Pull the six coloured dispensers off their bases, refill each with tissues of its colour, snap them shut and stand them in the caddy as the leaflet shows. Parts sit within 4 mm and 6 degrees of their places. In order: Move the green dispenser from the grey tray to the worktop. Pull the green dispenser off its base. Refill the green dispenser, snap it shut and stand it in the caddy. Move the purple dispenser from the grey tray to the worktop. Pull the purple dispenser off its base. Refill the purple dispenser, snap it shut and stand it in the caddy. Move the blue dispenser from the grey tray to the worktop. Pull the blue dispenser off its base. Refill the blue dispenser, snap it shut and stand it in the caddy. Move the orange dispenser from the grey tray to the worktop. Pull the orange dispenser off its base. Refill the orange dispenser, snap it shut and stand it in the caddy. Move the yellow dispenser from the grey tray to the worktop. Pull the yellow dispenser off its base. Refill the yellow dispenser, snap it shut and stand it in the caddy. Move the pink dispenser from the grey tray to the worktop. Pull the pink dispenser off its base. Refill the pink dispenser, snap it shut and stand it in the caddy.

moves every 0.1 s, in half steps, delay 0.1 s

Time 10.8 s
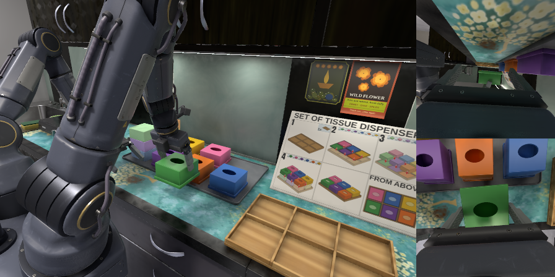C521 R475590414517595525584500445100e477482341 L433602435574547451555500583110e364502450

R466566486 L591524440
R488556493 L582522444e561528510
R497544496 L563518455
R499532497 L545512467
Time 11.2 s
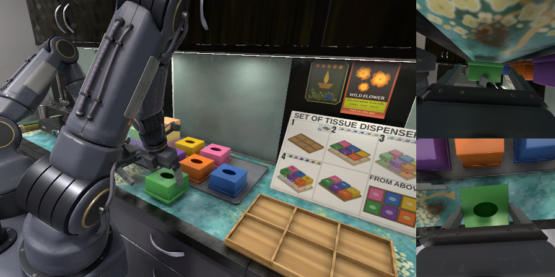C521 R469603412516596524583500445100e477484351 L451607423573547451556500583110e375507453

R498518499 L523504483
hold
hold
hold
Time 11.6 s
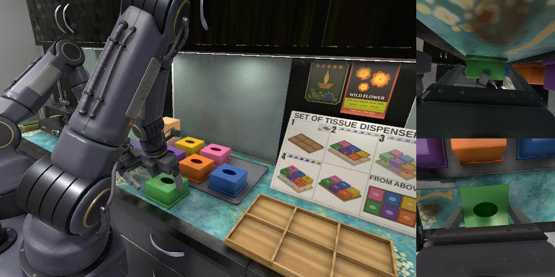C521 R469606412516596525583500445100e477486356 L455609420574547451555500583110e380510453

L516506488
L533512477
L540512472
L535508473
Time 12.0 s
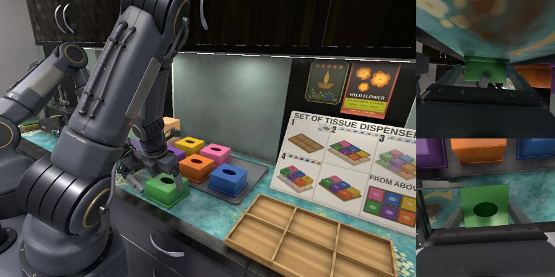C521 R469606412516596524583500445100e477486356 L459610418574547451555500583110e382512454

R499498497 L520504484
hold
hold
L497498501500500500493
hold
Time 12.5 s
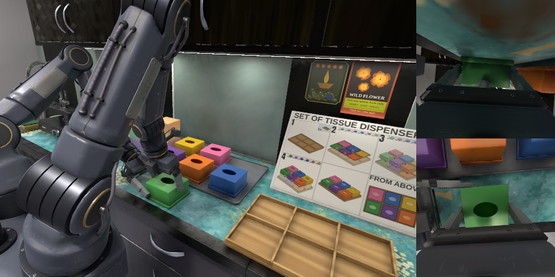C521 R469606412516596525583500445100e477486356 L463611415574547451555500583110e386514454

hold
hold
hold
L499498497
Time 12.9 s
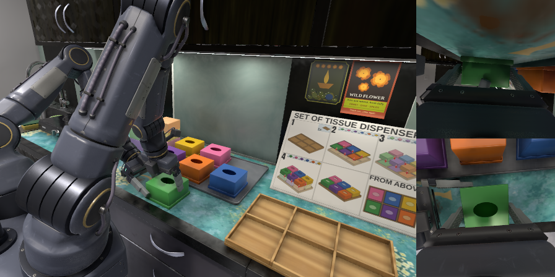C521 R469606412516596525583500445100e477486356 L463611415573547451555500583108e386514454

L499500497
L499504497
L499508497
L498510499
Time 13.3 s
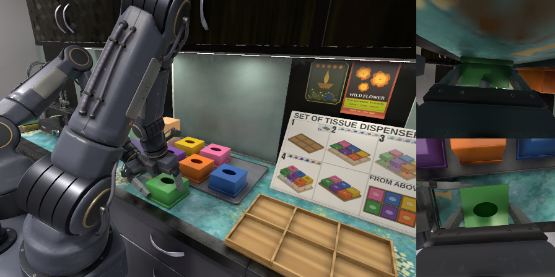C521 R469606411516596524583500445100e477486356 L463612415573547451555500583103e386514454

L498510499
R498490499
R498482499
R500472500
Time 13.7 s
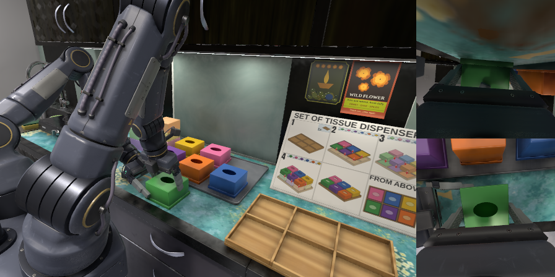C521 R469605412516596525583500445100e477485355 L463612415574546451555500583103e386516455

R498466499
R499476497
hold
hold
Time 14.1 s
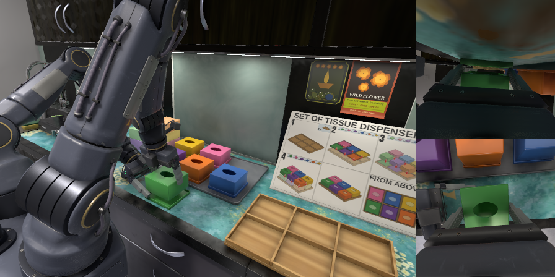C521 R469600411516596525583500445100e477484350 L463612415574546451556500583103e386516455

hold
hold
R516476488 L485486508
R536456476 L469464520505502503507
R562458456 L457446534518512505500
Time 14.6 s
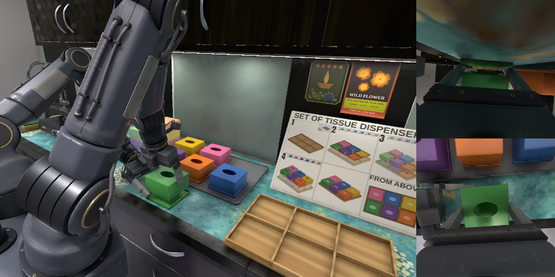C521 R470599411516596524583500445100e477483348 L462612416574546451555500583103e385515455

R581480442 L452448547530522507500
R598490432 L453450561543532509500
R597492434 L457454563546538511500
R593492437 L458454566551540511500
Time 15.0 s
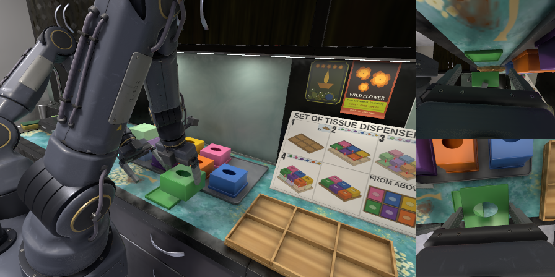C521 R486594401516596525583500445100e477481331 L453602425565558451566488574110e378499444

R587492440499500497500 L455454567552540512500
R567492452 L457454568552538512500
R546494466 L458452569551538511500
R523496483 L458452570551538511500
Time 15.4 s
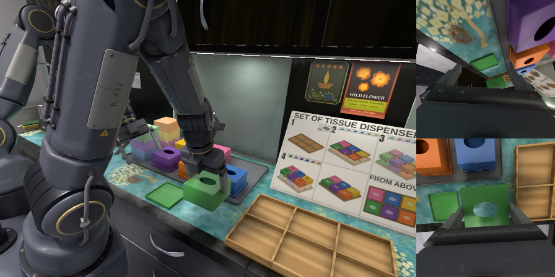C521 R503592389516595525583500445100e475481322 L445592438548579461584472546110e374488431

L456450574551540511500
L455448578552540512500
L460450583551540511500
L467458582551538511500
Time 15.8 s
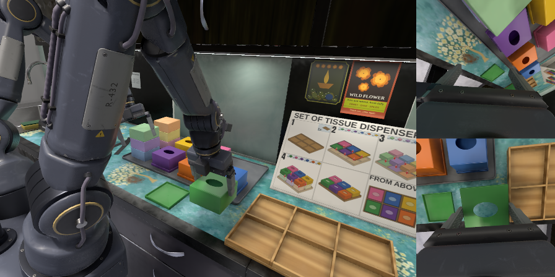C521 R506592387517596524583499445100e475481321 L436583453533592480594469511110e370482423

L477466581551538511500
L485476578551538511500
L493486576551538511500
L501498573549536510500
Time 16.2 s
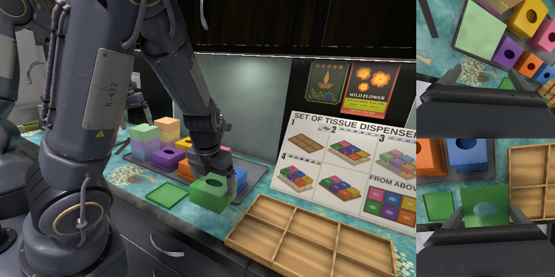C521 R506592387517596524583499445100e475481321 L431575470524597506595479475110e368481419

L509504568543532509500
L513506557535526507500
L509504541525518504500
L504502522514510503500
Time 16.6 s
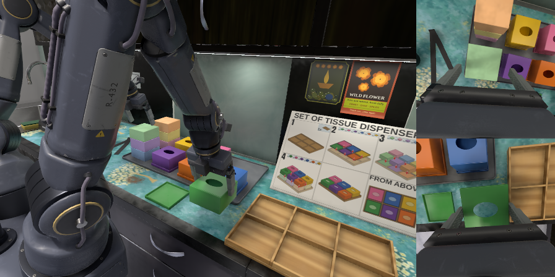C521 R506592387517596524583499445100e475481321 L433576484521593530587496450110e372481419

hold
hold
hold
L499512506501502498500
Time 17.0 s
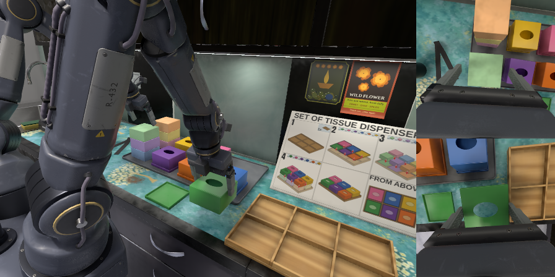C521 R506592387517596524583499445100e475481321 L433576487521591535585501447110e373482420

L501528512501504498500
L501542512500504500500
L499542506
L497536501
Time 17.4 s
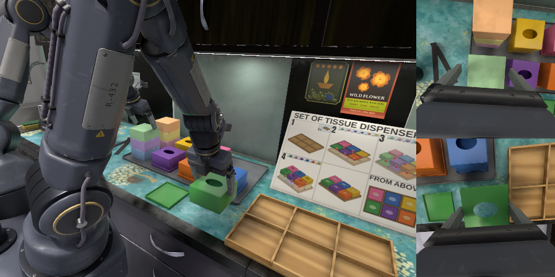C521 R506592387517596524583499445100e475481321 L434582489522591534583501445110e375483423

L498526499
L498514499
hold
hold
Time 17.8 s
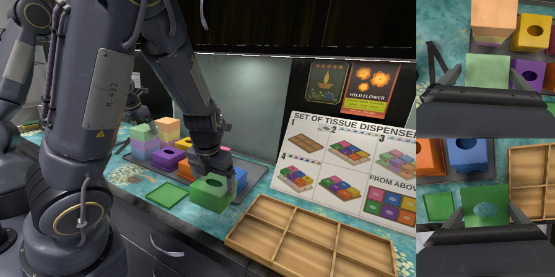C521 R506592387517596524583499445100e475481321 L434587489522591534583500445110e378485425

L497498496498500499475
hold
L498500499
hold
hold
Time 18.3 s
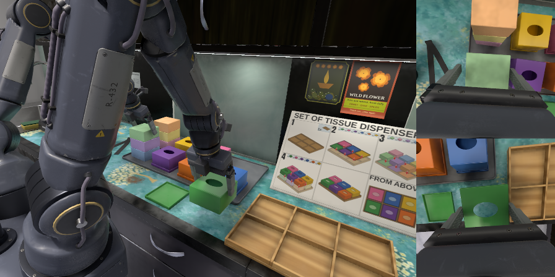C521 R506592387517596524583499445100e475481321 L434587489523591534583500445107e378485425

hold
hold
hold
hold
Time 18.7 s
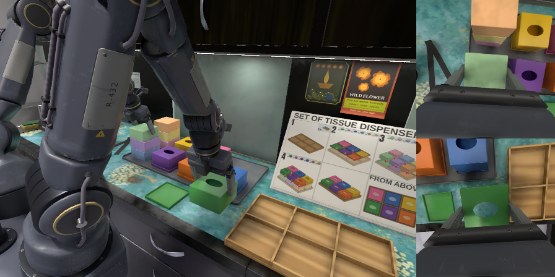C521 R506592387517596524583499445100e475481321 L434587489523591534583500445087e378485425

L499474490
L502454476
L506454438
L511476404
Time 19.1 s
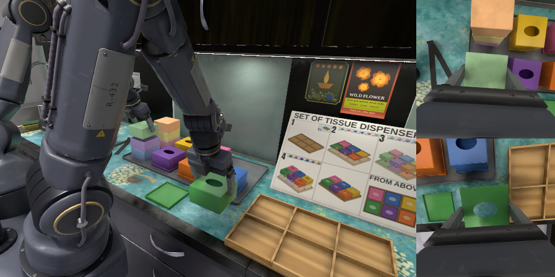C521 R506592387517596524583499445100e475481321 L434583487523591534583500445086e375483422

L521496386500502500500e505478437
L529512388499502502500
L539524394
L546532398
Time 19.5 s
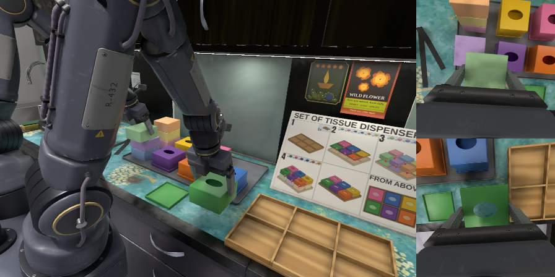C521 R506592387517596524583499445100e475481321 L438581466523592533583500444086e375479410

L552538399
L553540401
L556542405
L558542406
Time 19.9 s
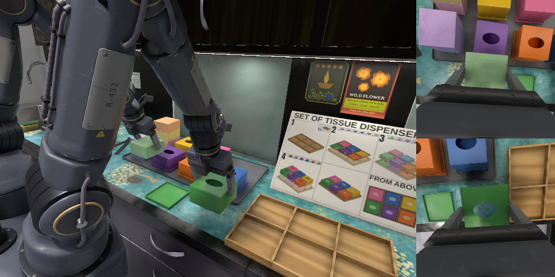C521 R506592387517596524583499445100e475481321 L449589446522592533583500444086e387480399

L559544407
L559544411497502501500
L558544413
L552538424
